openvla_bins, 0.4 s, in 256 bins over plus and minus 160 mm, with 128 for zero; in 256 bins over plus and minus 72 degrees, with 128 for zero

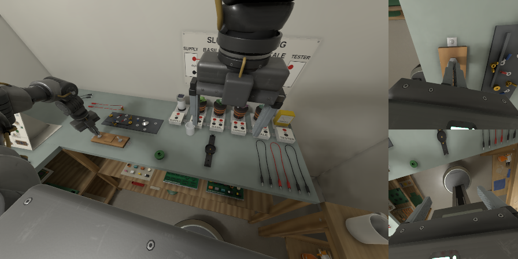R 63 -12 260, 0 66 75, 97 18 -16, 110. L -559 19 740, 1 66 75, 48 -66 58, 4. Base. Camera 618, 0 -66 -75

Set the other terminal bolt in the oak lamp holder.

128 128 128 128 128 128 255 128 128 128 128 128 128 38 128 128 128
